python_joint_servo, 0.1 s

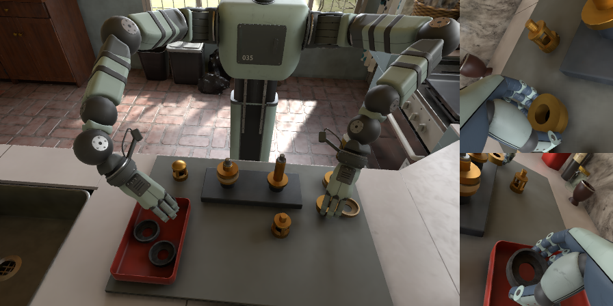R joints 107 29 37 55 7 -57 -72, 613 -208 73, -23 15 -96, 55 83 0, 51, tips 13 8 105, 18 71 105, 3 72 105, -11 65 102. L joints 112 46 53 105 34 11 -58, 548 191 33, 0 0 -100, -92 40 0, 46, tips 12 -11 105, 18 -71 105, 3 -69 105, -11 -64 102. Torso joints 781. Base. Camera 994 -29 610, -73 -5 -69, -8 100 1
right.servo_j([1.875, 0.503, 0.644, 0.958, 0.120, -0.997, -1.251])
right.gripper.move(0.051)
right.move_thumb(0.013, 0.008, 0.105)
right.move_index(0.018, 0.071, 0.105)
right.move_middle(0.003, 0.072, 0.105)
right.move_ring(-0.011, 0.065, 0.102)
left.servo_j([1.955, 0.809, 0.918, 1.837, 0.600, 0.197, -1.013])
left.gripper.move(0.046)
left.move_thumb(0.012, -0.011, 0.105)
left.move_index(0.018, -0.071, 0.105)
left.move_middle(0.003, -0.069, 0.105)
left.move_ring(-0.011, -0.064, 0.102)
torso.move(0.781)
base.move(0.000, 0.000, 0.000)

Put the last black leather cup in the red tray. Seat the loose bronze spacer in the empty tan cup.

right.servo_j([1.851, 0.505, 0.646, 0.958, 0.110, -0.980, -1.259])
right.gripper.move(0.036)
right.move_thumb(0.014, 0.029, 0.102)
right.move_index(0.017, 0.059, 0.104)
right.move_middle(0.003, 0.066, 0.104)
right.move_ring(-0.010, 0.063, 0.101)
left.servo_j([1.968, 0.822, 0.949, 1.846, 0.640, 0.185, -1.010])
left.gripper.move(0.031)
left.move_thumb(0.014, -0.031, 0.101)
left.move_index(0.018, -0.058, 0.104)
left.move_middle(0.003, -0.063, 0.105)
